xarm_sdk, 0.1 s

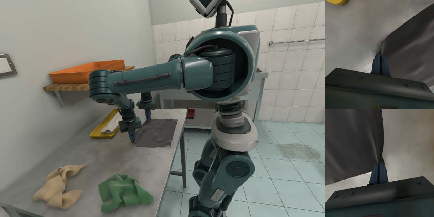R 458 -199 842, 5 1 -100, 100 -1 5, 2. L 460 41 841, 7 -4 -100, -78 -62 -3, 2. Base. Camera 64 645 1330, 29 -86 -42, -96 -27 -10
right.set_servo_cartesian([457.5, -199.5, 841.9, 177.2, -0.5, 89.4])
right.set_gripper_position(19)
left.set_servo_cartesian([460.4, 41.4, 840.5, -178.4, -4.4, -51.5])
left.set_gripper_position(18)
base.move(0.0, 0.0, 0.0)

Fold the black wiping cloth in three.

right.set_servo_cartesian([453.3, -199.5, 850.3, 175.1, -0.3, 89.4])
right.set_gripper_position(4)
left.set_servo_cartesian([457.5, 42.0, 849.1, -177.4, -7.9, -57.1])
left.set_gripper_position(0)
